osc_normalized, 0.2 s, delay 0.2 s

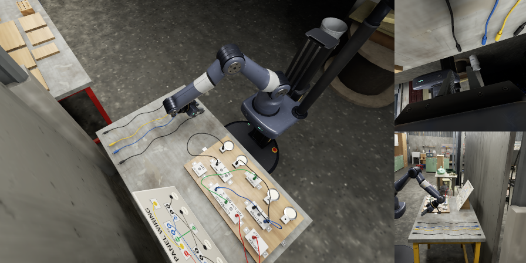R 403 -201 93, -76 0 -65, 0 -100 0, 31. Base. Camera 841 326 1008, -32 -39 -87, -80 60 3

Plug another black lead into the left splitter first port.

[-0.032, -0.001, -0.075, 0.002, 0.010, -0.001, 0.44, 0.000, 0.000, 0.000]
